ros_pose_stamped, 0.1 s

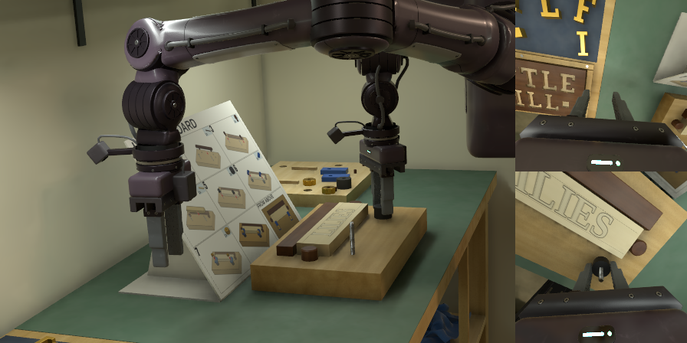R 305 -98 72, 0 0 -100, 53 -85 0, 33. L 516 420 145, 0 0 -100, 0 -100 0, 42. Base. Camera 31 1461 514, 31 -92 -22, -95 -30 -6
right_pose: {position: {x: 0.3045, y: -0.0983, z: 0.0724}, orientation: {x: 0.962, y: 0.274, z: 0.001, w: 0.002}}
right_gripper: {position: 0.0329}
left_pose: {position: {x: 0.5158, y: 0.4201, z: 0.1452}, orientation: {x: -1.000, y: 0.000, z: 0.001, w: 0.000}}
left_gripper: {position: 0.0420}
base: {forward: 0.0000, left: 0.0000, turn_left: 0.000}

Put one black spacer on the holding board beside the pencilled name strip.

right_pose: {position: {x: 0.3048, y: -0.0986, z: 0.0690}, orientation: {x: 0.962, y: 0.274, z: 0.001, w: 0.001}}
right_gripper: {position: 0.0000}
left_pose: {position: {x: 0.5159, y: 0.4202, z: 0.1451}, orientation: {x: -1.000, y: 0.000, z: 0.002, w: 0.000}}
base: {forward: 0.0000, left: -0.0001, turn_left: 0.000}
